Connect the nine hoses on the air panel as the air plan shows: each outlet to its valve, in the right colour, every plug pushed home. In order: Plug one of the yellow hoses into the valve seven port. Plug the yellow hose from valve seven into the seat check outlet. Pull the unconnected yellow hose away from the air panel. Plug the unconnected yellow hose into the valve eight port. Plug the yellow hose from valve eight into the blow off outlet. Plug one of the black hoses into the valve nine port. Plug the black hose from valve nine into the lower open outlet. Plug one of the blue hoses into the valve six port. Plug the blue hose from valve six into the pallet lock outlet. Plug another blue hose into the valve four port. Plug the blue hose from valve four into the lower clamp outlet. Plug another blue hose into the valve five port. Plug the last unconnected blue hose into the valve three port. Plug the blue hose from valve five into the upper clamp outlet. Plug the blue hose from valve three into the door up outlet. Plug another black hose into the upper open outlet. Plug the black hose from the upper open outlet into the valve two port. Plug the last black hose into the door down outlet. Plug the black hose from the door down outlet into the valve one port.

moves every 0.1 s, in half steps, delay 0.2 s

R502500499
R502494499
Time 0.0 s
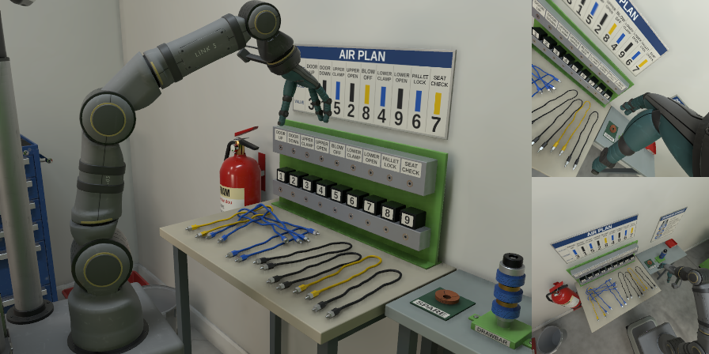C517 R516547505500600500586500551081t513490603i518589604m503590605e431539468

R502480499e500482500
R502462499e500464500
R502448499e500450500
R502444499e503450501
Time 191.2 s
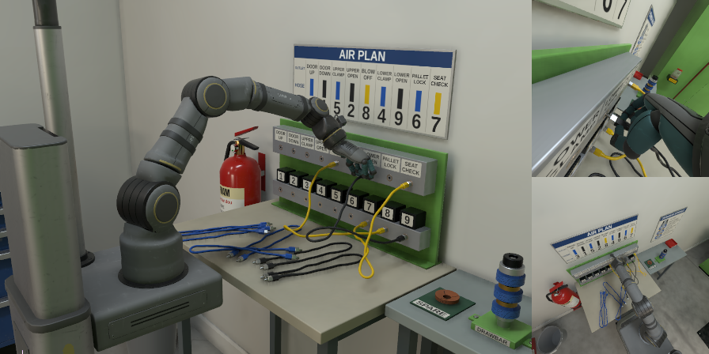C517 R561598571530592524562500422000t514533589i515552591m505538553e465540536

hold
hold
hold
hold
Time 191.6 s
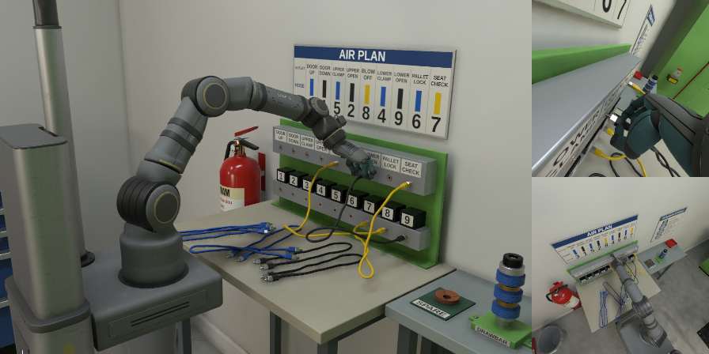C517 R561598571530592524562500422000t513533589i515552591m505538553e464540536

hold
R500496504508504492500
R500494506513508484500
R502492510519512477500
R505492513519514473500
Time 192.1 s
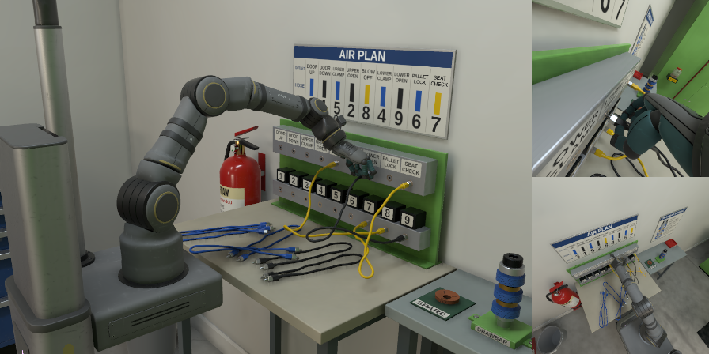C517 R561598571533591526561500421000t513533589i515552591m505538553e464540536

R507492517519516473500
R510492518516516476500
R509492516510510483500t509521485
Rt508521485
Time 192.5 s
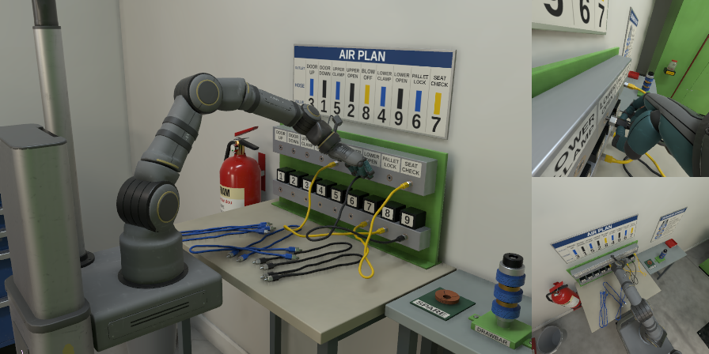C517 R562597572549581531553500415000t511534589i515552591m505538553e461539537

hold
hold
hold
hold
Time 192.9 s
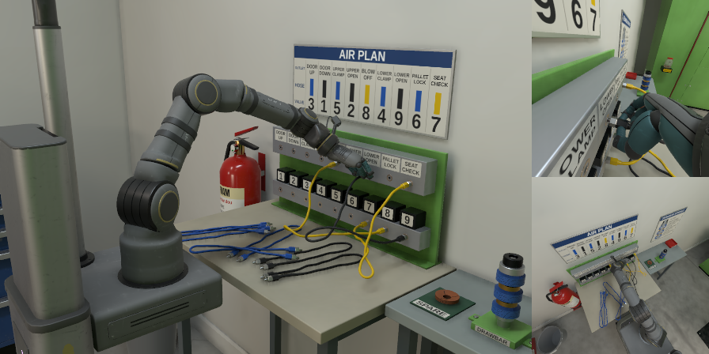C517 R562597573554578531550500413000t510534589i515552591m505538552e459540539

hold
R508490514501502497500
R509488516503506497500
R510488518502508495500
R510490520502508495500
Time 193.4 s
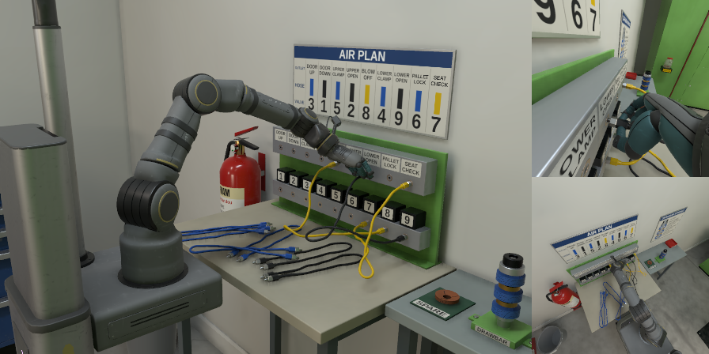C517 R562597573554578531549500413000t510534589i515552592m505538552e460540539

hold
hold
hold
hold
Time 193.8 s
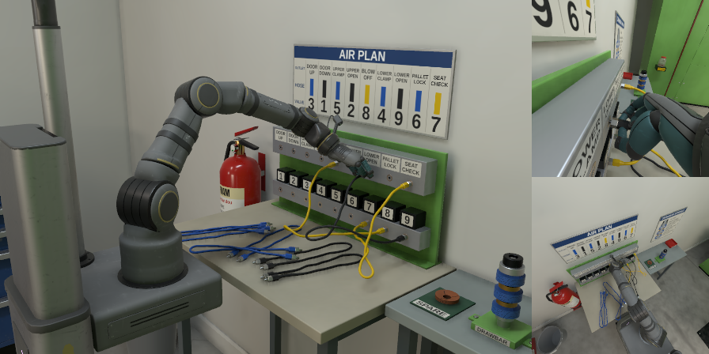C517 R563596573558577528544500410000t508534589i515552592m505538552e460542541

R505492513501498497500
R507492512503500497500
R509492516503502497500
R510492518
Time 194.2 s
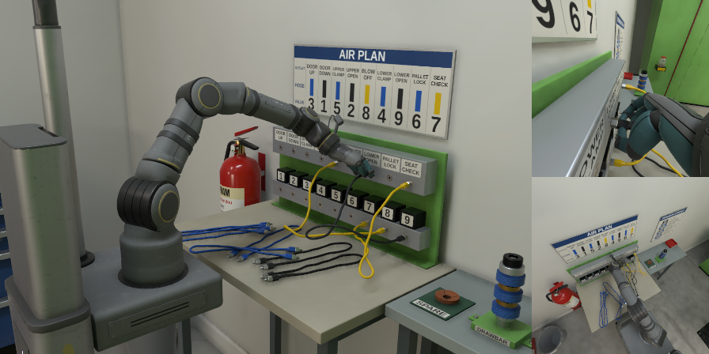C517 R564596574558577528544500410000t508534589i515552592m505538552e461542541

hold
R510492518501498497500
hold
hold
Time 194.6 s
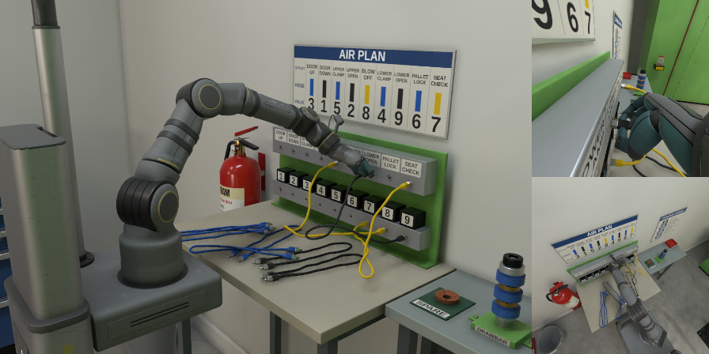C517 R564596574559576528542500409000t507534589i515552592m505539552e461543542

R503496507500498500500t509516489i505480487
R498498501t503506497i501492497
R497500499500500500500t500499500i500501500
Rt500499500
Rt500498500i500501500
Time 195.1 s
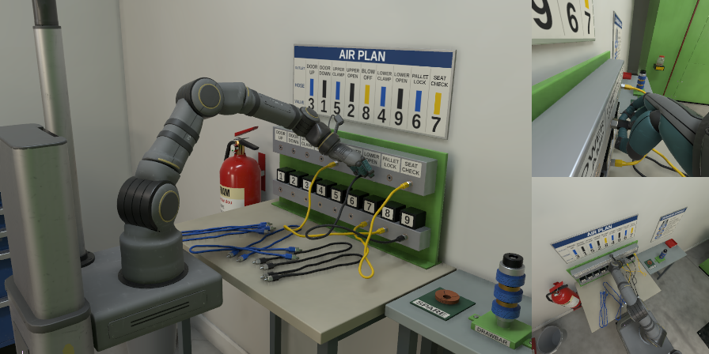C517 R563596574559576528542500409000t507534589i515553592m505538552e461542541

R500498500t500497500i500501499
R497492497t501491500i499504499m500500502
R490482491t504490501i499506499m500500504
R477466481t505492502m500500505
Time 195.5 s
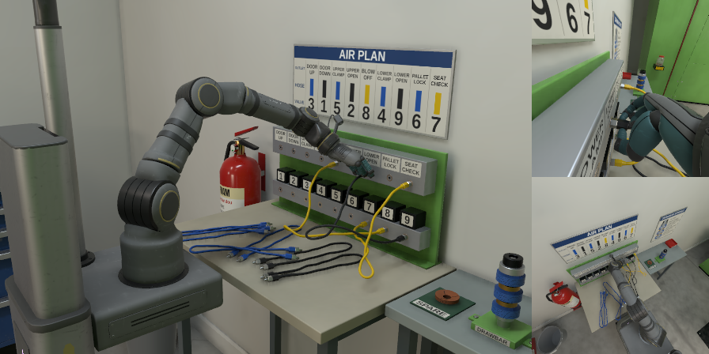C517 R563596574559576528542500409003t507531589i514556592m505538553e460542541

R464458472t505496501i500501499m500500505
R450464464502506499500i500497500m500499504
R436482462502512495500t502499500m500499504
R413504458505518487500m500499503
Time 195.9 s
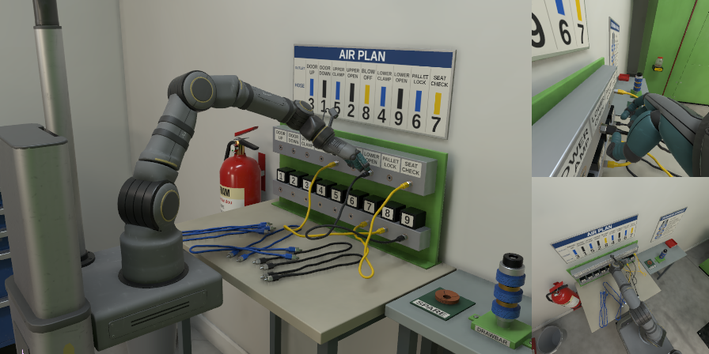C517 R558590570559576528542500409014t512522590i514560591m505538558e457538538

R397520456507524480500i500499500
R410524462505522481500
R436526472502516488500e458494498
R457522481501512493500e443508528
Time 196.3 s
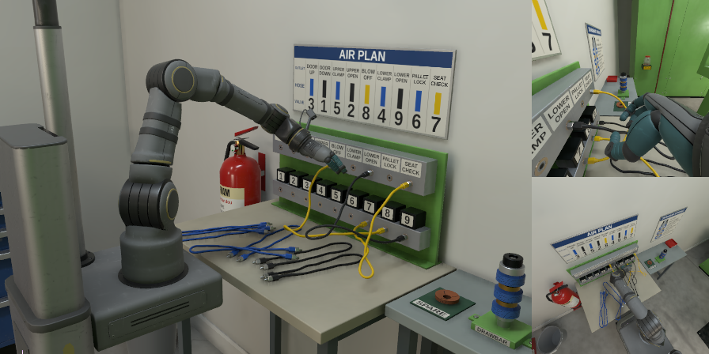C517 R543591563568569523532501405013t514521590i514558592m505537562e447531530

R462516488502510495500e429518543
R462510488501510493500e427522544
R463512485501510493500e433524537
R454520483500514496500e435524532
